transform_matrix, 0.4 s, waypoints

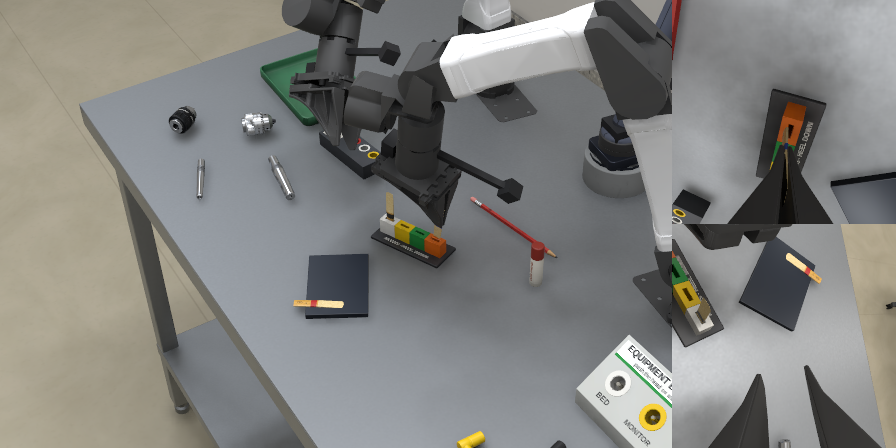R 395 -82 135, 40 58 -71, 80 16 58, 28. L 313 61 71, -2 -26 -97, 84 52 -16, 2. Camera 771 1144 1051, -21 -74 -64, -94 33 -7
right matrix: -0.447 0.800 0.401 0.395 0.802 0.160 0.576 -0.082 0.397 0.579 -0.713 0.135; gripper: 0.028
left matrix: -0.544 0.839 -0.022 0.313 0.814 0.521 -0.257 0.061 -0.204 -0.158 -0.966 0.071; gripper: 0.002

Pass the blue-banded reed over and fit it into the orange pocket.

right matrix: -0.448 0.800 0.400 0.395 0.801 0.160 0.576 -0.081 0.397 0.579 -0.713 0.135
left matrix: -0.560 0.828 -0.038 0.313 0.798 0.526 -0.295 0.063 -0.224 -0.196 -0.955 0.067; gripper: 0.000
